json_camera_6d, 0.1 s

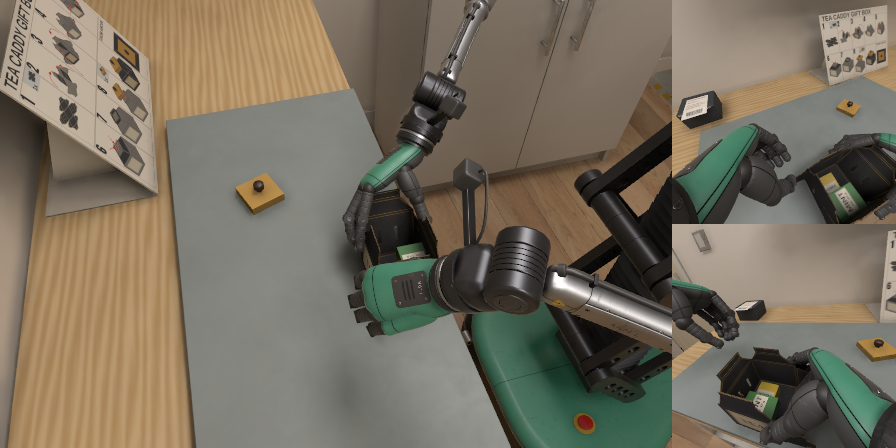R 86 19 844, 16 98 11, -97 18 -14, 91, tips 15 -6 125, 22 102 125, 4 99 125, -12 98 122, -28 105 102. L 66 77 714, 3 16 99, 98 -18 0, 19, tips 15 -30 124, 21 -65 125, 4 -64 125, -13 -66 122, -28 -68 109. Base. Camera 742, -2 -63 -77
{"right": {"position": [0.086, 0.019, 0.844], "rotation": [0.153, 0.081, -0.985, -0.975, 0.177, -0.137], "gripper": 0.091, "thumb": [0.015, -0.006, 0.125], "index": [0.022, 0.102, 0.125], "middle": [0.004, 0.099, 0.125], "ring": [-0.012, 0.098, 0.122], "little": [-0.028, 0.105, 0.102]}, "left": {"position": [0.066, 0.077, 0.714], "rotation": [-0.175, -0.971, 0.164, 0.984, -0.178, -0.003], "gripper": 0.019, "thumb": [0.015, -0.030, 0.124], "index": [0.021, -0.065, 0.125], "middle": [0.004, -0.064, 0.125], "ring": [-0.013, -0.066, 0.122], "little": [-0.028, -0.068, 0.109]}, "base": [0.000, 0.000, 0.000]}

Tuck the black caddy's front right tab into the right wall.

{"right": {"position": [0.086, 0.021, 0.847], "rotation": [0.148, 0.084, -0.985, -0.974, 0.183, -0.131], "gripper": 0.076, "thumb": [0.013, 0.007, 0.127], "index": [0.021, 0.094, 0.127], "middle": [0.004, 0.097, 0.126], "ring": [-0.012, 0.096, 0.122], "little": [-0.029, 0.106, 0.102]}, "left": {"position": [0.077, 0.112, 0.716], "rotation": [-0.251, -0.966, 0.057, 0.963, -0.244, 0.113], "gripper": 0.021, "thumb": [0.015, -0.028, 0.124], "index": [0.021, -0.065, 0.125], "middle": [0.004, -0.065, 0.125], "ring": [-0.012, -0.065, 0.121], "little": [-0.027, -0.068, 0.109]}, "base": [0.000, 0.000, 0.000]}
